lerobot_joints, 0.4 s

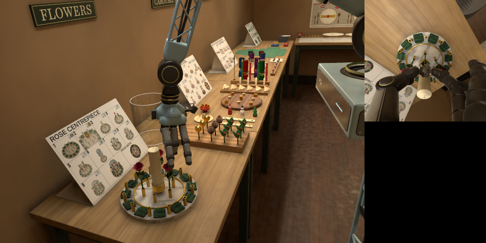R joints 16 47 14 116 -25 15 -106, 650 -32 190, 8 6 -100, -54 84 0, 27, tips 0 -26 176, 30 108 169, 0 24 178, -30 107 169. Torso joints 732. Camera 377 817 692, 23 -88 -41, -97 -22 -7
{"j1.pos": 16.1, "j2.pos": 46.5, "j3.pos": 13.7, "j4.pos": 116.5, "j5.pos": -24.6, "j6.pos": 14.9, "j7.pos": -106.0, "grip.pos": 18, "thumb_x.pos": 0.0, "thumb_y.pos": -26.4, "thumb_z.pos": 175.6, "index_x.pos": 30.3, "index_y.pos": 108.1, "index_z.pos": 169.5, "middle_x.pos": 0.0, "middle_y.pos": 23.9, "middle_z.pos": 177.8, "ring_x.pos": -30.3, "ring_y.pos": 107.5, "ring_z.pos": 169.3, "t1.pos": 732.0}

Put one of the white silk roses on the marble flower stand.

{"j1.pos": 14.9, "j2.pos": 49.0, "j3.pos": 12.1, "j4.pos": 115.8, "j5.pos": -25.3, "j6.pos": 12.7, "j7.pos": -105.3, "grip.pos": 8, "thumb_x.pos": 0.0, "thumb_y.pos": -24.0, "thumb_z.pos": 175.1, "index_x.pos": 30.3, "index_y.pos": 108.6, "index_z.pos": 168.8, "middle_x.pos": 0.0, "middle_y.pos": 20.0, "middle_z.pos": 176.7, "ring_x.pos": -30.3, "ring_y.pos": 107.6, "ring_z.pos": 169.2, "t1.pos": 732.0}
